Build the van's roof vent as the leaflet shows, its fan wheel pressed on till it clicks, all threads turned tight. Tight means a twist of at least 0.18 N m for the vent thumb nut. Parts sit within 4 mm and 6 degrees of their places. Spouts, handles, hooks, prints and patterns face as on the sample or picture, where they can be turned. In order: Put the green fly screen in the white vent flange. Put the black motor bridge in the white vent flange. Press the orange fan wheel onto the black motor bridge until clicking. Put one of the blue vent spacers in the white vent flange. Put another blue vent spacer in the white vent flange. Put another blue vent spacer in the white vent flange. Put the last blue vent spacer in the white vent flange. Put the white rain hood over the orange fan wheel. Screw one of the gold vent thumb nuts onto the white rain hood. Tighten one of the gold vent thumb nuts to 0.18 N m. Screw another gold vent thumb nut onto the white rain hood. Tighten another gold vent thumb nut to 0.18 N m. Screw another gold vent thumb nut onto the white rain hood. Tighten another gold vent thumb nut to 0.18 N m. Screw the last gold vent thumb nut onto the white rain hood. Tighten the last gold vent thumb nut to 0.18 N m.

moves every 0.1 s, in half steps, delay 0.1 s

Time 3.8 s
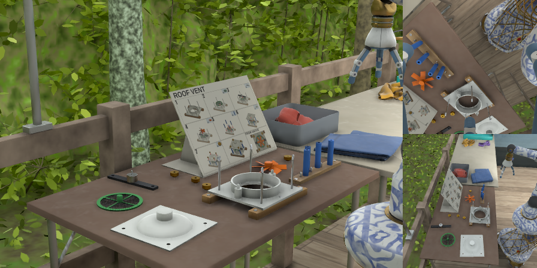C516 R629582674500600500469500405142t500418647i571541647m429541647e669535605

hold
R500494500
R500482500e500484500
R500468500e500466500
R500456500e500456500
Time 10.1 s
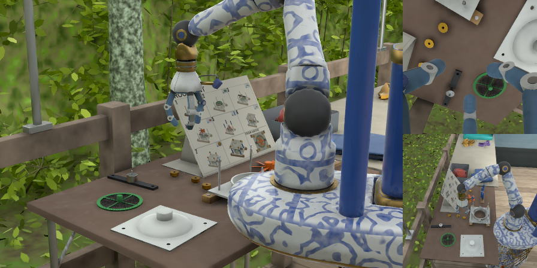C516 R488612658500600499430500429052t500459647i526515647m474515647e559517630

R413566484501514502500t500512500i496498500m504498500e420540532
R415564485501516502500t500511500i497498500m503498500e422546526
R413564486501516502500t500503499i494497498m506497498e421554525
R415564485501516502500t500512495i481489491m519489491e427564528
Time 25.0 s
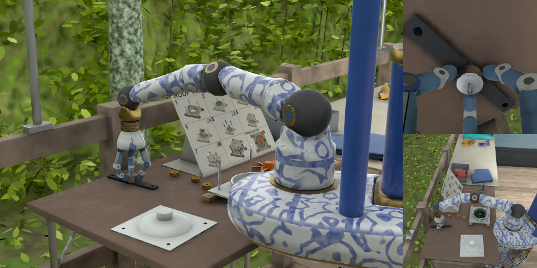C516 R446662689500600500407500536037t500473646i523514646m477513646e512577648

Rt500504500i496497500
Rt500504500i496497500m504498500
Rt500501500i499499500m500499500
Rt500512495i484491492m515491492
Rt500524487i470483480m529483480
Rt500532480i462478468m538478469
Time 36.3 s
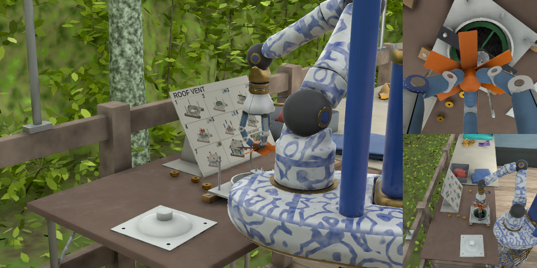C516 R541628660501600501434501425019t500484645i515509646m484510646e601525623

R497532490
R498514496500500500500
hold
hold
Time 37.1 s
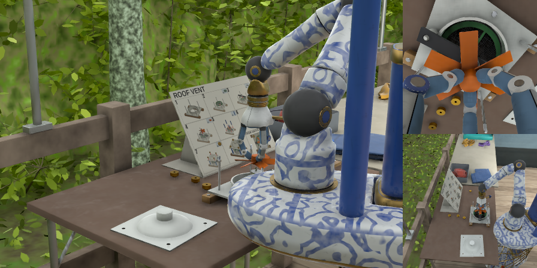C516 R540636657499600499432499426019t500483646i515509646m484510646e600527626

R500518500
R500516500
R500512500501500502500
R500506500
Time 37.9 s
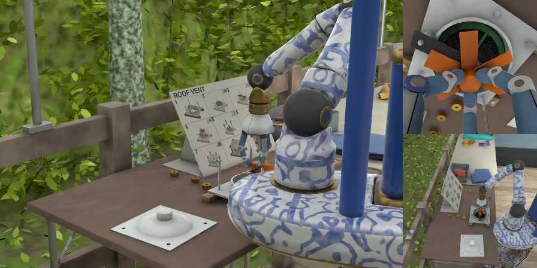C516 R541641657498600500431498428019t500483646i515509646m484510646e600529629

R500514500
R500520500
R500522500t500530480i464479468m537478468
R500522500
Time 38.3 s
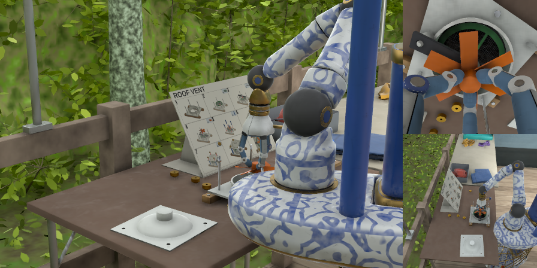C516 R541642657498600500431499428019t500484645i514509645m483510646e600530630

hold
R500522500
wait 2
R500512500
R500504500
R500496500
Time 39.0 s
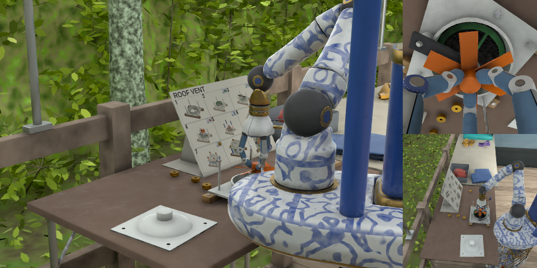C516 R541642657498600500431499428019t500484645i514509645m483510645e600530629

R500492500
R500488500
R500488500
hold
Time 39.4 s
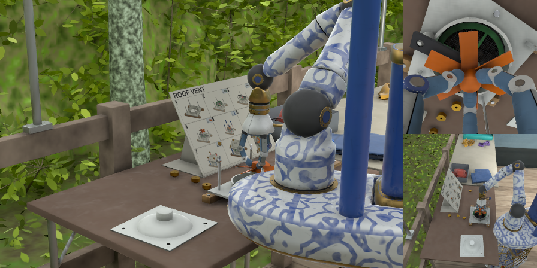C516 R541640657498600500431499428019t500483645i515509645m484510646e600529628

hold
hold
R500504500
R500508500
R500508500
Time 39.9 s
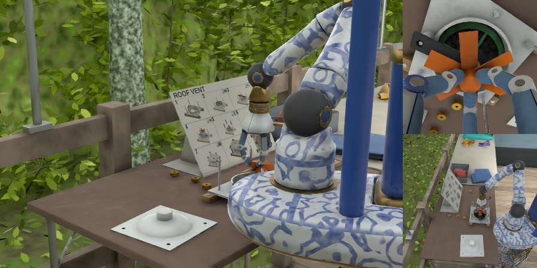C516 R541640657498600500431499428019t500483645i515509645m484510646e600529628

R500506500
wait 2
Rt500523487i471483479m530482479
R500498500t500508497i489494495m511493495
R500496500t500499500i500500501m500500501
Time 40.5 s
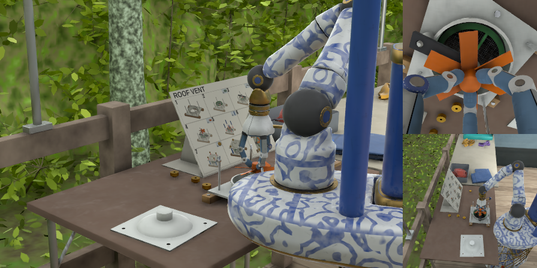C516 R541641657498600500431499428019t500483645i515509645m484510646e600529629

R500492500t500499500i501500500m499500500
R500476500t500499499i501501499m499501499
R501456502t500499499i501501499m499501499
R509446509500502500500t500495499i504503499m496502499
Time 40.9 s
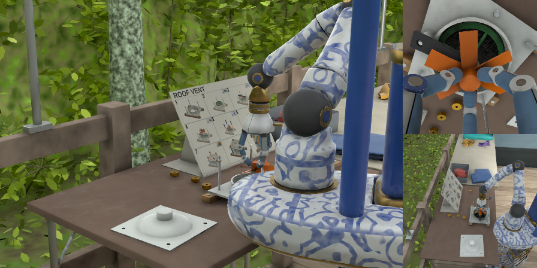C516 R541639657498600500431499428025t500481646i517510646m481511647e600528628

R522448518499506498500t500494501i505503500m496502500
R542462537499512498500t500495501i505503501
R561476557500518500500t500497501
R572490568500522500500
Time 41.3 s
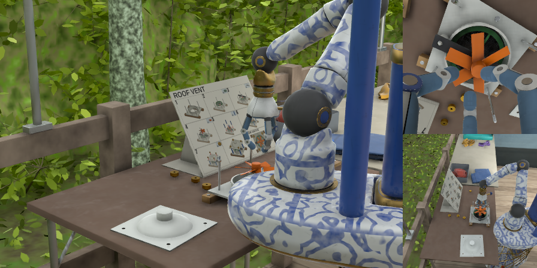C516 R546628662499600500428499431034t500475646i521512646m478513646e604525621

R578502571499522498500m499500500
R580508575499522498500i501500500
R580510575501524497500
R582510574503524496500t500499500
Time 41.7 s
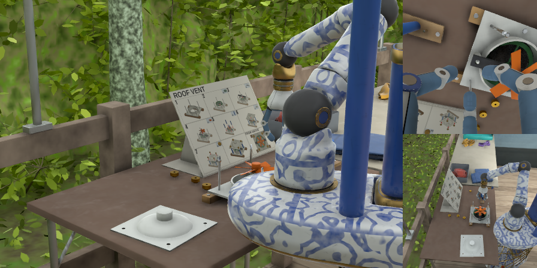C516 R562628677499600499417498444036t500474646i522513646m477513646e610530621

R578510571503522496500
R570516564502520499500
R559522554502518499500
R537530536501510497500
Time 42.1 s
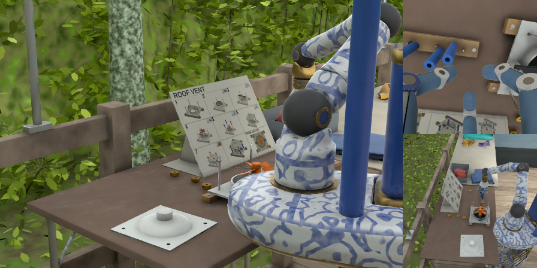C516 R579630692499600499409499459037t500473646i523513646m477513646e613538625

R515534517501504497500
R503522507
hold
R499500498502500499500
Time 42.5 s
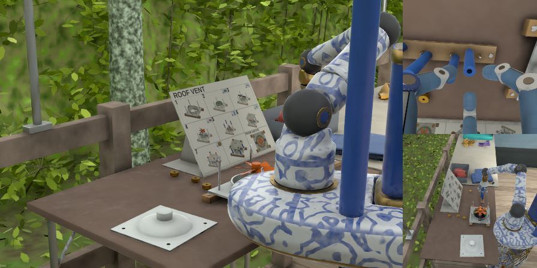C516 R585636697500600499407500463037t500473646i523513646m477513646e614543628

hold
hold
R500520500t500502500i498499500m502499500
R500540500t500503499i496498499m504498499
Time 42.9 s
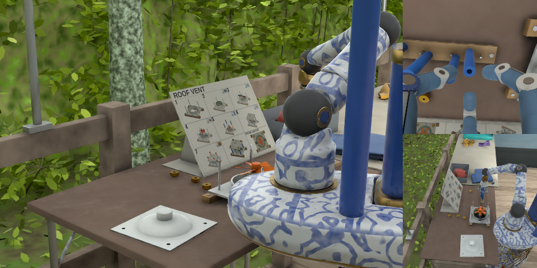C516 R585636697500600500407500463037t500473646i523513646m477513646e614542628

R500540500t500513495i483490492m517491492
R500532500t500501500i499500500m501500500
R500518500t500509497i488493495m511494495
Rt500509497i489494495m510494495
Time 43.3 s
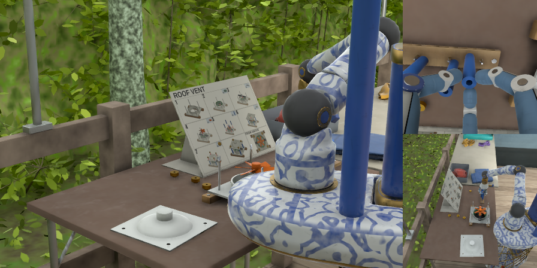C516 R585644697500600500407500463017t500481644i513508643m487508642e615546630

Rt500496502i506503503m494503503
Ri510506505m491505505
Rt500492503i511506504m489506505
Rt500497502i505503502m495503502
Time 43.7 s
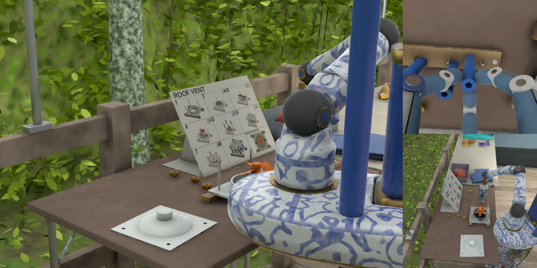C516 R585645697500600500407500463024t500479645i517510646m483510645e615546631

Rt500500501i501500500m499500500
Rt500501500
Ri499499499m501499499
hold
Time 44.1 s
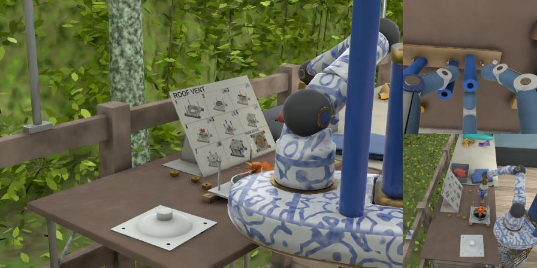C516 R585645697500600500407500463033t500476647i521512647m478512647e615546631

Rm501500500
hold
Rt500504499i498499500m502499500
Rt500506500i496498500m504498500
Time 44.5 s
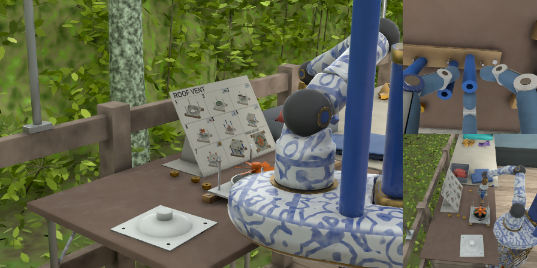C516 R585645697500600500407500463031t500476647i520512646m479512647e615546631

Rm504498500
Rt500505500i496498500m504498500
Rt500505500i496498500m504498500
Rt500505500i496498500m504497500
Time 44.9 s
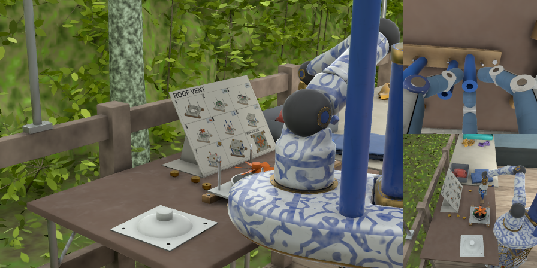C516 R585645697500600500407500463022t500483647i517510646m483510647e615546631

Rt500505500i496498500m504497500
Rt500500499i498499500m501500500
Rt500504498i496498498m505497497
Rt500506497i493496496m508495496
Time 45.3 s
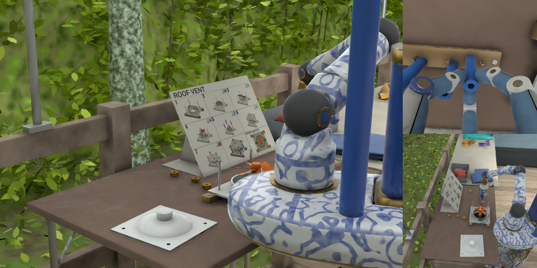C516 R585645697500600500407500463016t500486647i514508647m485509647e615546631

R500498500
R500478500
R498456496
R491440482t500504498i495497497m505497497
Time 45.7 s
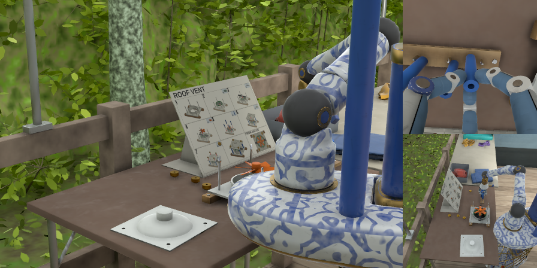C516 R585643697500600500407500463014t500487647i514508646m486508647e615546630

R485430465i496497498m504498498
R476428445
R469430431i494497497m505497497
R466432423t500505498m506496497
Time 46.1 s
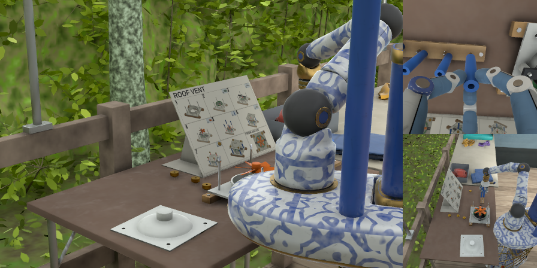C516 R581629690500600501407501463015t500487646i514508646m486508647e614535622

R465434422i493496497
R466440419
R463446418
R466462423
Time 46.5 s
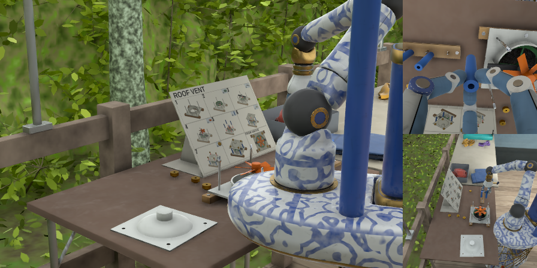C516 R574614673501600501407501463014t500487647i514508646m486508646e610522606

R471480434
R482504458
R490520478
R497516493t500504498i494497497m505497497
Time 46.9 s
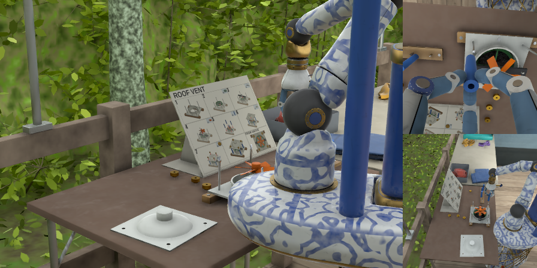C516 R568610659501600501407501463014t500487647i514508646m486508646e607516595

R499506498i496497498m504497498
hold
hold
R500510500497500499500
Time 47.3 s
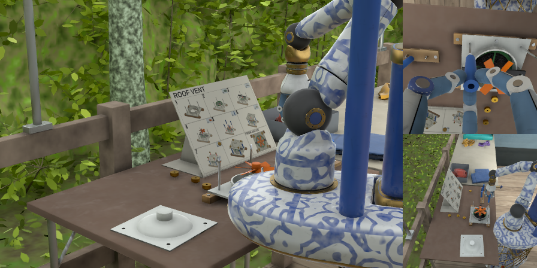C516 R567612658500600500407500463015t500486646i514508646m486508646e607516596

R500520500
R499520503
R500516500
R500510500
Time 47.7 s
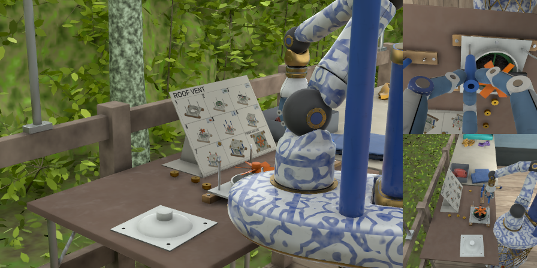C516 R567615658501600499407500463015t500486646i514508646m486508646e607517599

hold
hold
hold
R500514500
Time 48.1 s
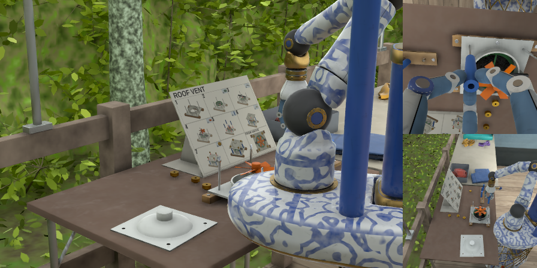C516 R567617658501600499407500463015t500486646i514508646m486508646e607517599

R500532500
R500548500
R500558500i494497497m505497498
R500560500i493497497
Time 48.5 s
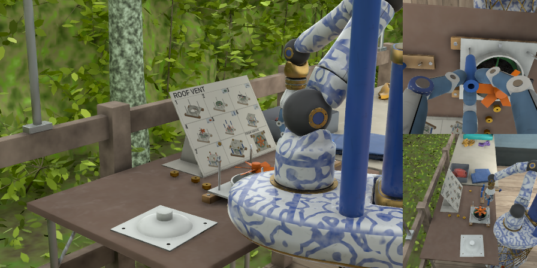C516 R567625658501600499407500463015t500486646i514508646m486508646e608518603

R499560498t500505498i493496496m506497497
R497554499
R498544501
R500530500
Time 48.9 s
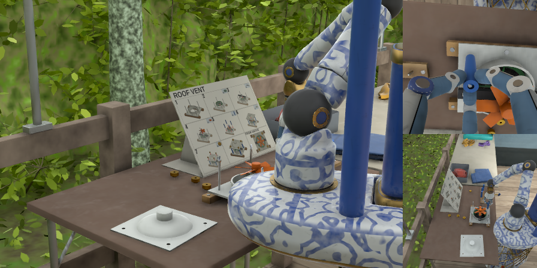C516 R567638658500600499407500463014t500486647i514508646m486508646e608523611

R500518500
R500508500t500504498i494497497m505497498
Ri495498498m504498498
hold
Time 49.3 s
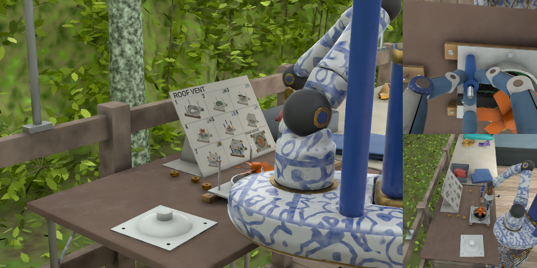C516 R567641658501600499407500463014t500486646i514508646m486508646e609525615

hold
Rt500502499i498499499m502499499
R500498500t500499500i500499500m500499500
R500496500i501500500m499500500
R500492500t500498500i501501500m499501500
R500476500t500498500i502501500m498502500
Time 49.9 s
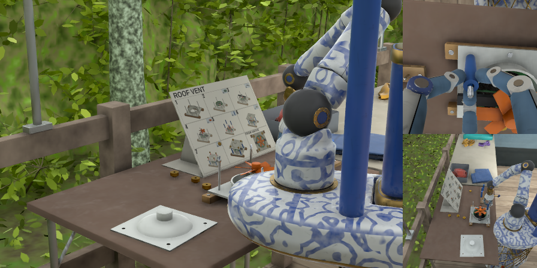C516 R567641658501600499407500463017t500485647i515508646m485508647e609525614

R500458500t500497500i502502500m498502500
R505442506t500493500i505503500m495503500
R511436519m496502500
R527444543t500495500
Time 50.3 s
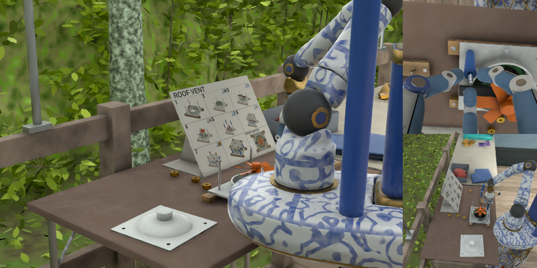C516 R568632659501600499407500463023t500481647i517510646m483510647e608521609

R542460564
R551482580
R555500587
R557508590
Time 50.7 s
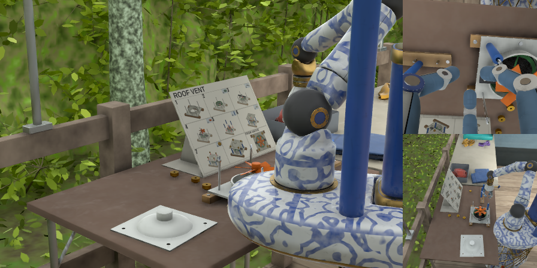C516 R576623671500600499407500463031t500477647i520512646m480512647e611524609

R557510588
R557510588
R557510588504500498500
R557512588
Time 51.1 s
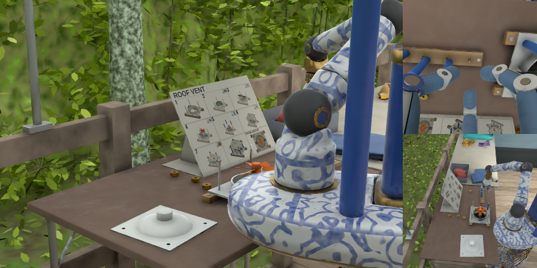C516 R588625690500600498407499463031t500476647i520512646m480512647e615535620

R558512590
R557512590
R555514587
R548520577
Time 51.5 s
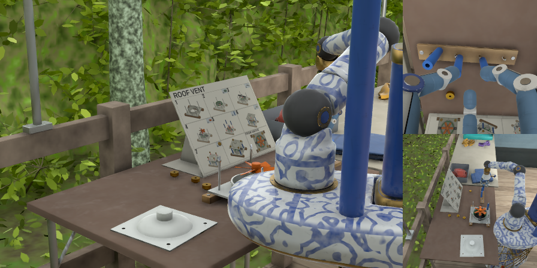C516 R601628709500600499407499463031t500476647i520512646m480512647e614548632

R541528562504500498500
R525536539
R510538517
R503524505
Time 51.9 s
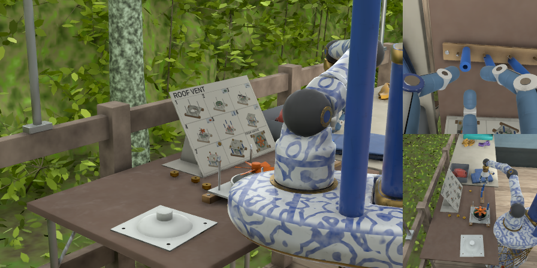C516 R610633722499600499407499463031t500476647i520512646m480512647e609560642

R501506502
hold
hold
R501520502
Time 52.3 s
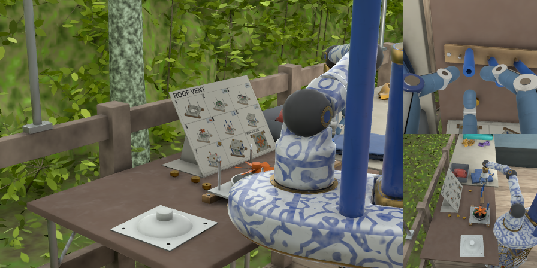C516 R610636723500600500407500463031t500476647i520512646m480512647e609561643

R501538502
R501542502
R502532499
R502518499
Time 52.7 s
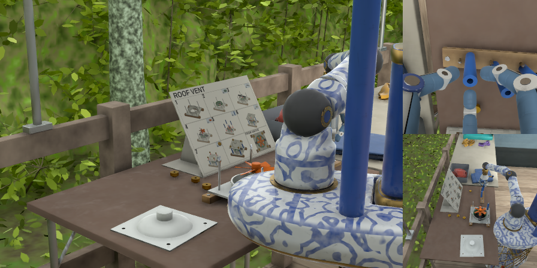C516 R610644724500600500407500463031t500476647i520512646m480512647e610565644

R500506500
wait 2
Rt500503500i498499500m502498500
Rt500505500i496498500m504497500
Rt500505500
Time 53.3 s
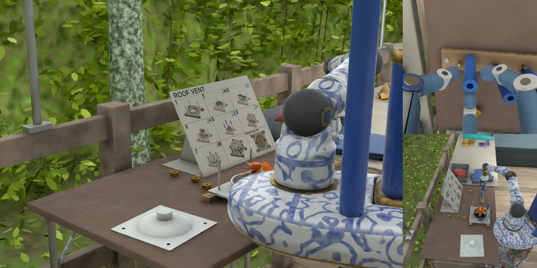C516 R610645724500600500407500463030t500477647i520512646m480511647e610566644

Rt500505500i496498500m505498500
Rt500505500i496497500m505498500
Rt500505500i496497500m505498500
Rt500505500i496497500m505497500
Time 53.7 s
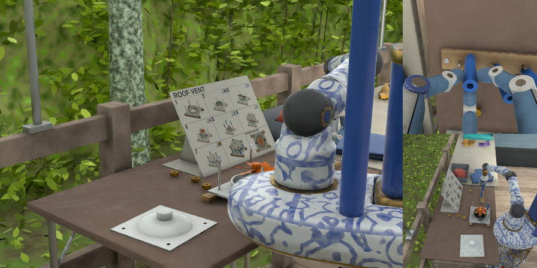C516 R610645724500600500407500463019t500484647i516509647m485509647e610566644

Rt500501499i498499499m502499499
Rt500504498i494497497m506496497
Rt500506496i492496495m507495495
R500496500t500506497i493496496m507496496
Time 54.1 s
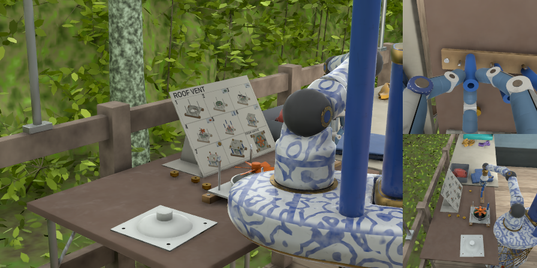C516 R610645724500600500407500463015t500485647i514508647m487508647e610566644

R500480500
R500458500t500505498
R496432497
R490412494e489450492
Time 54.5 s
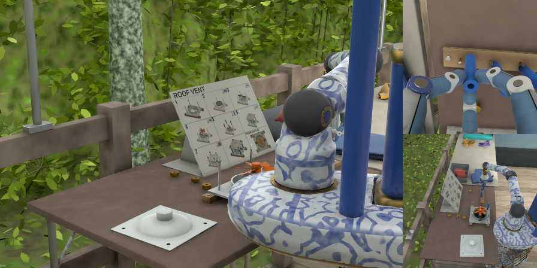C516 R610641724500600500407500463014t500486646i514508646m488507646e610564644

R476408487
R461414479
R442434466
R424456457
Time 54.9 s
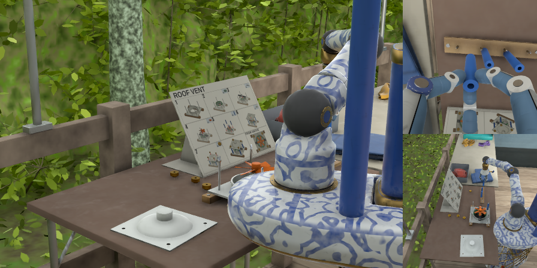C516 R606622721501600501407501463014t500486646i514508646m488507646e608552640

R415474452
R412482451
R412486451
R410486450
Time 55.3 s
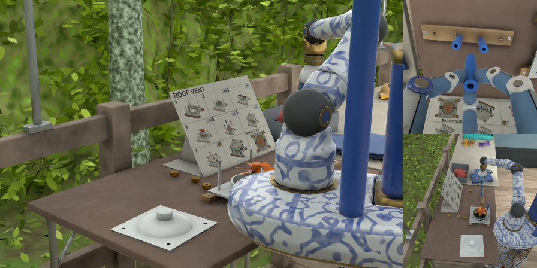C516 R588615711501600501407501463014t500486646i514508646m488507646e607540633

R411488449
R411486449e475462485
R411486449e472464487
R412486451e471470490
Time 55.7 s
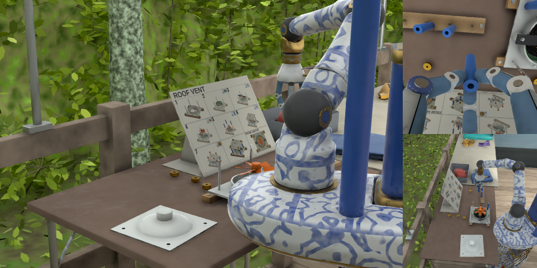C516 R569612700501600501407501463014t500486646i514508646m488507646e603531629

R411486452e470472492
R412488451e469474495
R420494454e471480499
R434500463499500503500e474488501
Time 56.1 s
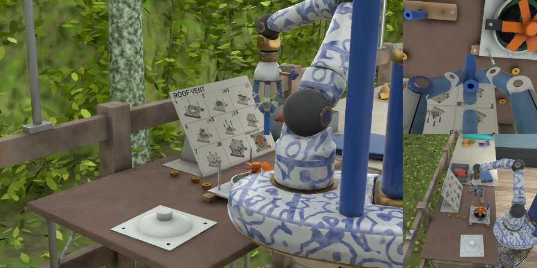C516 R549609689501600500407501463014t500486646i514508646m488507646e596524627

R457512476
R480522490
R495518498
hold
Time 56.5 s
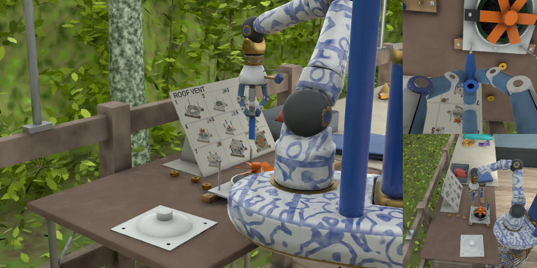C516 R539611684500600500407500463014t500486646i514508646m488507646e592523628

hold
hold
R500506500
R500514500
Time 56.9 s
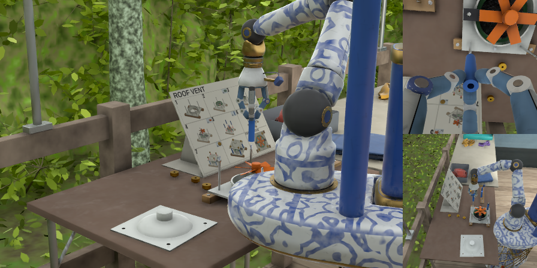C516 R539612684500600500407500463014t500486646i514508646m488507646e592524628

R501518502
R501518502
R500514500
R500510500
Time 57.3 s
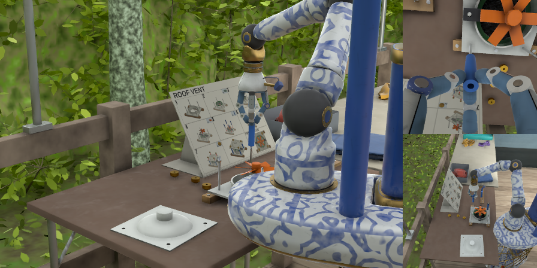C516 R539616684500600500407500463014t500486646i514508646m488507646e592525629

R500506500
hold
hold
hold
R500514500i494496497m507498497
